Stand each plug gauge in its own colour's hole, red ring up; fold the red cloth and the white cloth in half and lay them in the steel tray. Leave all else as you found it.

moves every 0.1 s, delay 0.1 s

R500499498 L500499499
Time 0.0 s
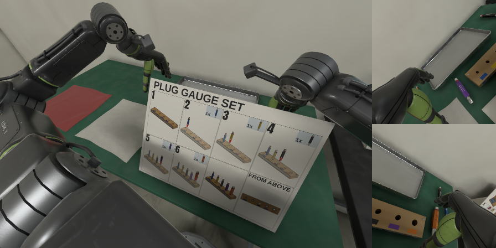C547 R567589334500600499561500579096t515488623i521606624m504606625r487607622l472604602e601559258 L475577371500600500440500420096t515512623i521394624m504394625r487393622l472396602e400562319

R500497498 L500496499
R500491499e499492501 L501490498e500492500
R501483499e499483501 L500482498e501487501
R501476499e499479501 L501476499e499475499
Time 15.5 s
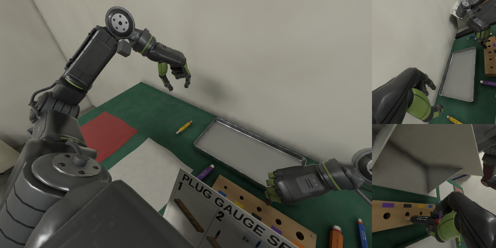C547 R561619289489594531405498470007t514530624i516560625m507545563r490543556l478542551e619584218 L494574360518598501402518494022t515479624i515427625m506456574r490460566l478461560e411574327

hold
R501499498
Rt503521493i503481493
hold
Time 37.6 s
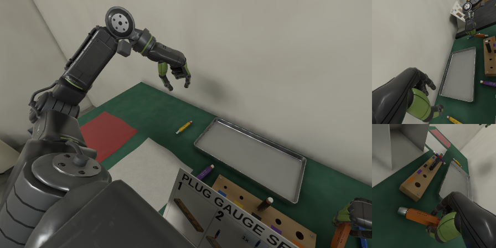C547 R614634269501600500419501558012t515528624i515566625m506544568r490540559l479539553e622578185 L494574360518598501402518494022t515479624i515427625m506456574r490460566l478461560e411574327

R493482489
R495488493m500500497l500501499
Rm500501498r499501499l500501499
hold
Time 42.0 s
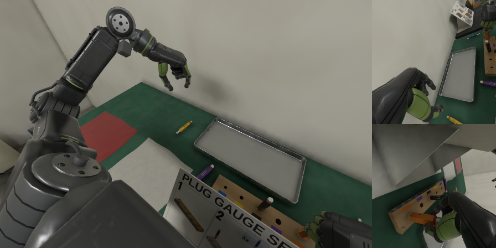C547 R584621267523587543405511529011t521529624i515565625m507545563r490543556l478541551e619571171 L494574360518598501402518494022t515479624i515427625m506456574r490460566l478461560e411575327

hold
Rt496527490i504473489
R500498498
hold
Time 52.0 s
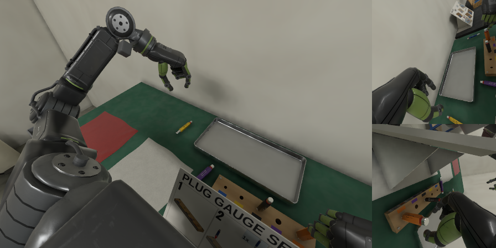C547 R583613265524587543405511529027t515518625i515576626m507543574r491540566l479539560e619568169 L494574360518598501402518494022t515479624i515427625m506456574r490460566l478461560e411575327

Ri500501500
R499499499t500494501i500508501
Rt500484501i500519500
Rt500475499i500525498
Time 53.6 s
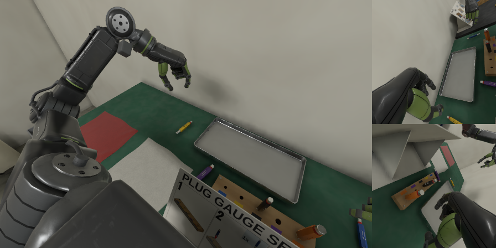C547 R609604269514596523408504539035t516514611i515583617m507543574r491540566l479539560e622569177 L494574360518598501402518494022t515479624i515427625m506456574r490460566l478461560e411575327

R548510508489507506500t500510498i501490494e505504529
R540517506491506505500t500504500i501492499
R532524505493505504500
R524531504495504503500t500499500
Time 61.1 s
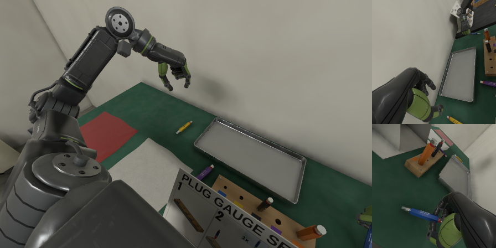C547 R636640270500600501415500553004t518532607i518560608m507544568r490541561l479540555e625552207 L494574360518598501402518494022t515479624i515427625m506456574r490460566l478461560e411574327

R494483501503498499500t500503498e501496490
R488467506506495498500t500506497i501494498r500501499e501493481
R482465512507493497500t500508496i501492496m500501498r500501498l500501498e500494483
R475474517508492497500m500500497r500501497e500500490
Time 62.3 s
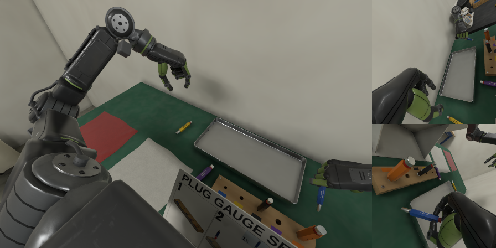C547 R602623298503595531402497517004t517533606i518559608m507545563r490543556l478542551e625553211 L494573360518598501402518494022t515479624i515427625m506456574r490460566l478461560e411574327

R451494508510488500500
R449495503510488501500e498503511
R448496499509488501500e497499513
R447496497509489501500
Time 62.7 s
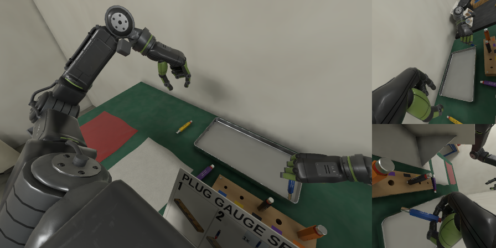C547 R580621304497590544400497499004t517533606i518559608m507545563r490543556l478542551e624554217 L494574360518598501402518494022t515479624i515427625m506456574r490460566l478461560e411574327

R448497497509490501500
R451496498509490501500
R455498500508491501500e493504521
R459500502506492502500e492503523
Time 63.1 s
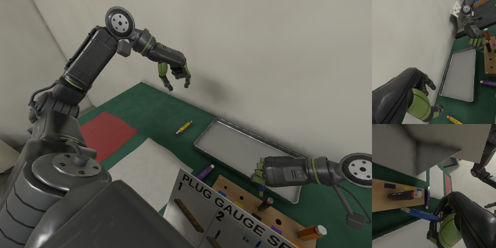C547 R557619304488583555402498482003t517533606i518559608m507545563r490543556l478542551e622555224 L494574360518598501402518494022t515479624i515427625m506456574r490460566l478461560e411574327

R464502504505493502500e490503525
R469504506504495501500e490505523
R473506507503496501500e489507523
R476506507503497501500e488507520
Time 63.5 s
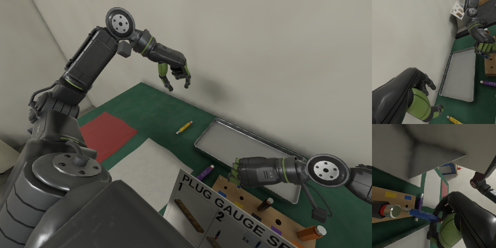C547 R540621307481578559404498472003t517533606i518559608m507545563r490543556l478542551e618556234 L494574360518598501402518494022t515479624i515427625m506456574r490460566l478461560e411574327

R486503504
hold
hold
hold
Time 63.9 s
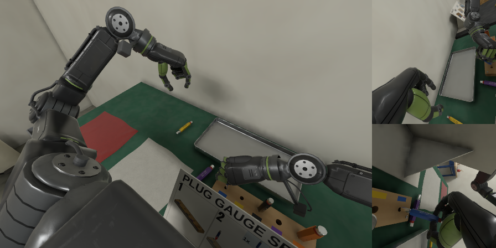C547 R534623309479577561405498469003t517533606i518559608m507545563r490543556l478542551e615558240 L494574359518598501402518494022t515479624i515427625m506456574r490460566l478461560e411574327

R500499499
hold
R500501500
R500506502500500501500
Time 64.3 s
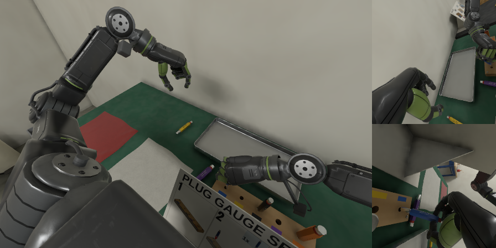C547 R534623309479577561405498469003t517533606i518559608m507545563r490543556l478542551e615558240 L494574360518598501402518494022t515479624i515427625m506456574r490460566l478461560e411574327

R499507503499501502500
R499505503
R499502502
R499501501501500500500
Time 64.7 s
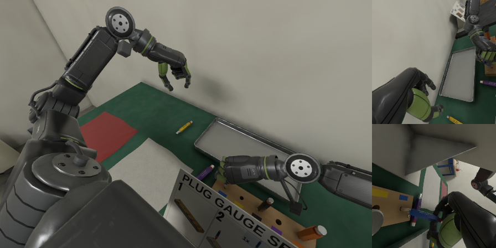C547 R533625311478577560405496470003t517533606i518559608m507545563r490543556l478542551e615561241 L494574360518598501402518494022t515479624i515427625m506456574r490460566l478461560e411574327

R500499500503500501500
R501499497505500502500
R503498492508500503500
R504498489512500504500
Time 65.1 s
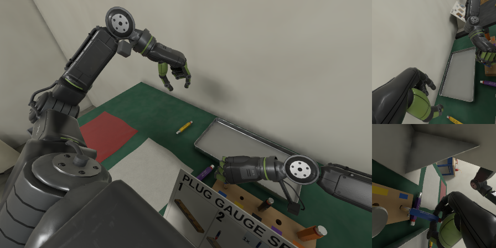C547 R533626311477574563405496470003t517533606i518559608m507545563r490543556l478542551e615564239 L494574359518598501402518494022t515479624i515427625m506456574r490460566l478461560e411574327

R504499487515500504500
R504499487515500505500
R503500489512500505500
R502501492509500503500
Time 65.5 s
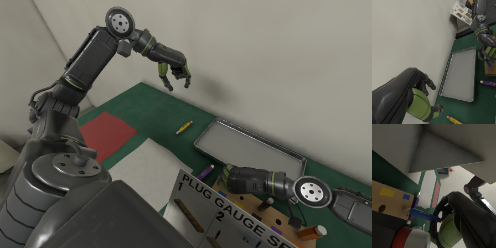C547 R534625307473558576405496469004t517533606i518559608m507545563r490543556l478542551e619574227 L494574360518598501402518494022t515479624i515427625m506456574r490460566l478461560e411574327

R502501495506500502500
R501501497503500501500
R500500498
hold
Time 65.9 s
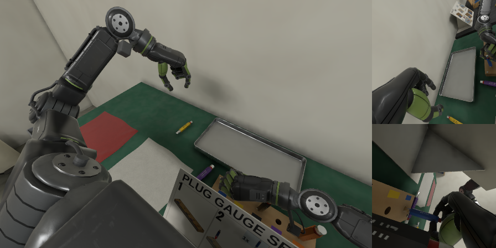C547 R535626305471550581405496469003t517533606i518559608m507545563r490543556l478542551e619582221 L494574360518598501402518494022t515479624i515427625m506456574r490460566l478461560e411574327

hold
R500502498
R499505498
R499506499e499501503
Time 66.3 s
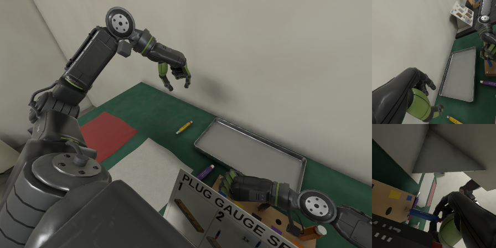C547 R535627305471550582405496469003t517533606i518559608m507545563r490543556l478542551e619582220 L494574360518598501402518494022t515479624i515427625m506456574r490460566l478461560e411574327

R499505499e499501503
R500503499
hold
hold
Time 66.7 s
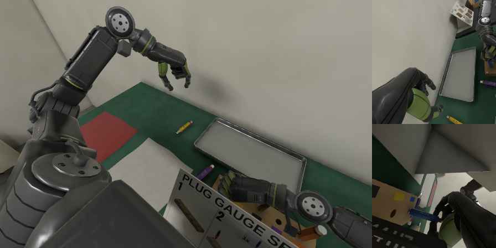C547 R535628305471550582405496469003t517533606i518559608m507545563r490543556l478542551e619583221 L494574360518598501402518494022t515479624i515427625m506456574r490460566l478461560e411574327

Rt501506497i501494497 L505508492500504501500
R500499499t500502499i500498499 L510519485501509502500
R500497499t500499500i500501500 L516531478501514502500
R500494498t500496500i500503500 L520539472501518503500
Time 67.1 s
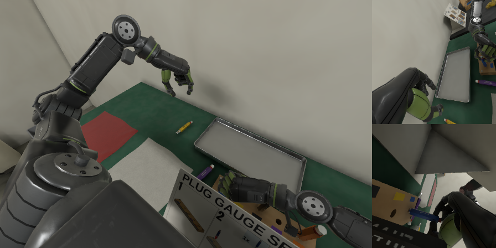C547 R535628305471550582405496469004t517533606i518560608m507545563r490543556l478542551e619583221 L497580356516599501401516504022t515479624i515427625m506456574r490460566l478461560e412576327

R501485497t500494500i500504499 L522542468502519503500
R502475495t500491500i499509499m500499505r500499502l501498502 L522543468502519503500
R504467494499501500500t500495500i499507500m500498507r500498506l500499502 L521542469501519503500
R507462493498503501500m500498507r500499504l500498505e509468494 L520541470501519504500
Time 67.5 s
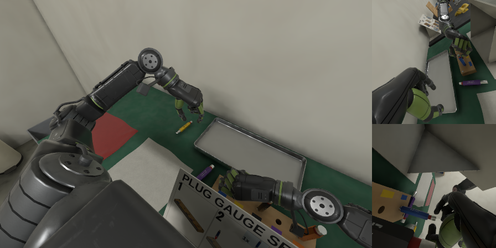C547 R535621304471550582405496469015t517525606i518567607m507544566r490542557l478541552e620578221 L506599343511599499406510532022t515479624i515427625m506456574r490460566l478461560e417586327

R512456491496505503500m499500506r500499503e509463488 L520539471502519503500
R518452489495507504500r500500502e509463479 L520538471502518503500
R522451488494509505500m500501503l501500502e508464473 L519537472502517503500
R524453486493511505500r500500502 L518535474501516503500
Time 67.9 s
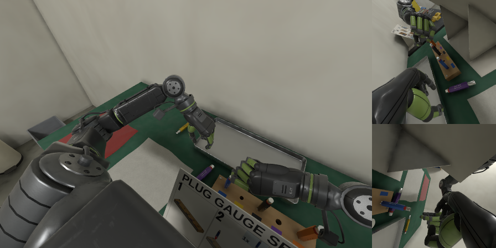C547 R542601301476554581403490478017t517524606i517569607m506543573r490541562l478539556e624562215 L515617330505600499418505558022t515479624i515427625m506456574r490460566l478461560e427596327

R528458485492512506500m500500501r500500502l500500502 L517533475501515503500
R531467485491513507500r500500502l500500502 L515530477501514502500
R535476484490515508500r500500502 L509517486501508501500
R538483482489517508500e495490457 L503505495
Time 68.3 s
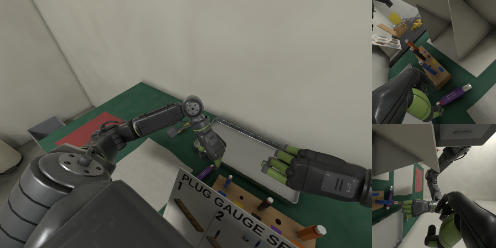C547 R555585295486563577402478500017t517524606i517569607m506543574r490541565l478539559e625550199 L521632321501600499433501574022t515479624i515427625m506456574r490460566l478461560e437604326

R540488481488518508500r500499501e493491456
R541490481487518508500
R543491481487518509500
R543491481487518509500 L499499500
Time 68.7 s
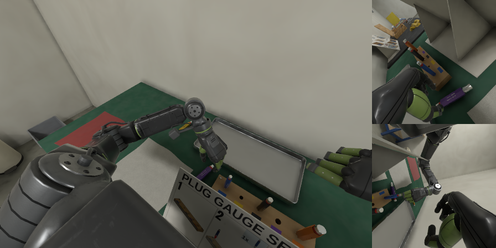C547 R574580286496575566410469531017t517524606i517569607m506543574r490540566l478539559e622548180 L522632321500600500433500574022t515479624i515427625m506456574r490460566l478461560e438605326

R543492481487518508500
R543492481487519508500 L499499500500501500500
R543491481488519508500
R543491482488518508500
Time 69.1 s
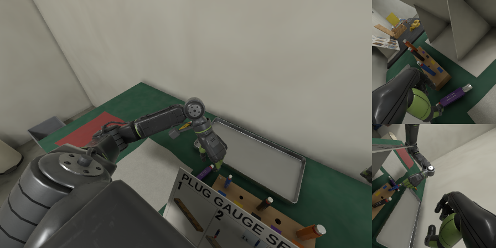C547 R594578277502586551428466560017t517524606i517569607m506543574r490540566l478539559e618551167 L522632321500600500434500575022t515479624i515427625m506456574r490460566l478461560e438605326

R543492482487518508500
R542493482487518508500
R541493483488518508500
R541495483488518508500
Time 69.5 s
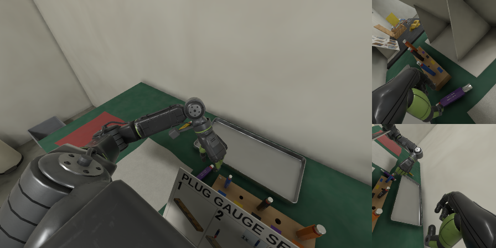C547 R613575268501594533452471583017t517524606i517569607m506543574r490540566l478539559e615553162 L522632321500600500434500575022t515479624i515427625m506456574r490460566l478461560e438605327

R540497483488517508500
R536497484489515507500
R521498490493509504500
R506499497
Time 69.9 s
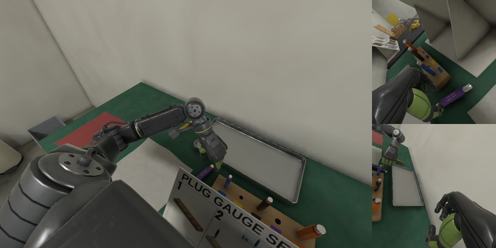C547 R630574260495598518477482596017t517524606i517569607m506543574r490540566l478539559e615552162 L522632321500600500434500575022t515479624i515427625m506456574r490460566l478461560e438605327

hold
R497498500500500499500
hold
hold
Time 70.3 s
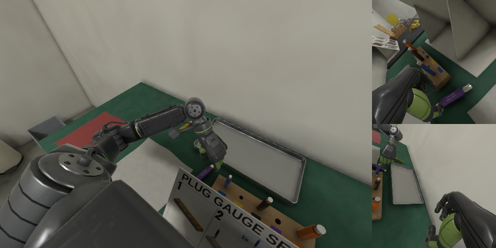C547 R630574260495598517478483596017t517524606i517569607m506543574r490540566l478539559e616552162 L522632321500600500434500575022t515479624i515427625m506456574r490460566l478461560e438605327

R499499500
hold
R498499501
hold
R498499501
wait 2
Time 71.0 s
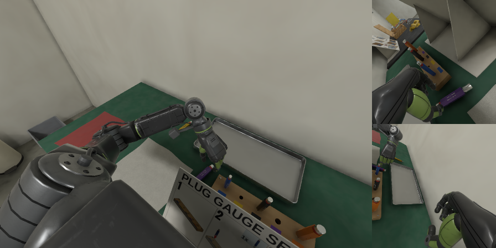C547 R630574260496598517478483596017t517524606i517569607m506543574r490540566l478539559e616552162 L522632321500600500434500575022t515479624i515427625m506456574r490460566l478461560e438605327

hold
Le497494504
Le493482511
Le490475514
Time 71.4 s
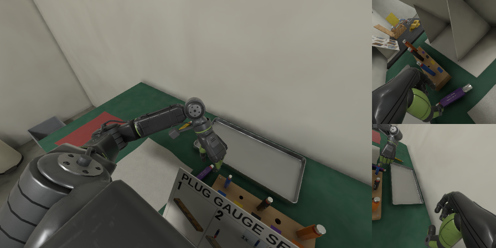C547 R630574260496598517478483596017t517524606i517569607m506543574r490540566l478539559e616552163 L522632321500600500434500575022t515479624i515427625m506456574r490460566l478461560e438604327

Le491473514
Le493473513
Le495474512
Le496474511
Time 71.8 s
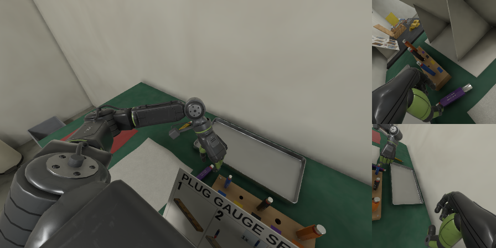C547 R630574260496598517478483596017t517524606i517569607m506543574r490540566l478539559e616552162 L522632321500600500434500575022t515479624i515427625m506456574r490460566l478461560e434593333

Le497474510
L498499500e499477508
Le500478507
Le501478507
